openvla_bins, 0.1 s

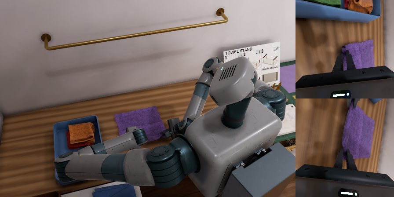R 88 205 1538, -41 27 87, -22 -96 19, 12. L -109 242 1505, -26 25 93, -22 -96 19, 12. Base. Camera 2099, 0 -68 -73

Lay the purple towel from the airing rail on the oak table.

128 128 128 128 128 128 17 128 128 128 128 128 128 17 128 128 128
